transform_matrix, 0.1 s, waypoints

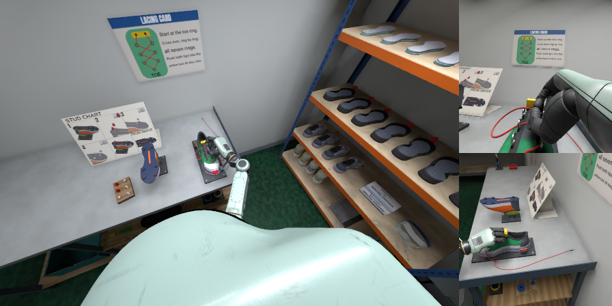R 644 -187 120, 67 49 -56, 72 -26 64, 0, tips 25 47 128, 25 66 130, 8 52 86, -13 49 77. Base. Camera 93 -34 822, 51 -28 -81, -48 -88 0
matrix: -0.171 0.723 0.670 0.644 0.831 -0.259 0.492 -0.187 0.529 0.641 -0.556 0.120; gripper: 0.000; thumb: 0.025 0.047 0.128; index: 0.025 0.066 0.130; middle: 0.008 0.052 0.086; ring: -0.013 0.049 0.077
base: 0.000 0.000 0.000

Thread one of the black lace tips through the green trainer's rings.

matrix: -0.173 0.725 0.666 0.644 0.831 -0.256 0.495 -0.188 0.529 0.639 -0.558 0.119; gripper: 0.003; thumb: 0.022 0.039 0.128; index: 0.024 0.072 0.130; middle: 0.008 0.052 0.089; ring: -0.013 0.048 0.079
